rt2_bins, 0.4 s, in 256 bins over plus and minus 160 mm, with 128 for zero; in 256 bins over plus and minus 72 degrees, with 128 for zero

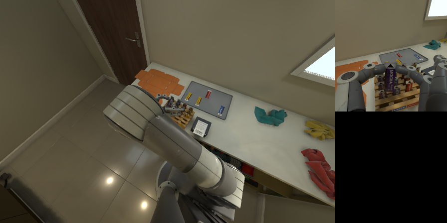R 418 351 1031, 90 -40 -18, -42 -90 -10, 23, tips 0 -26 158, 30 113 166, 0 21 160, -30 112 166. Base. Camera 0 184 1658, 45 21 -87, 41 -91 0

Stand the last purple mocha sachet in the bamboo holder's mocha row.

0 117 165 83 100 125 149 223 128 128 128 128 128 128 128 128 128 128 128 128 128 128 128
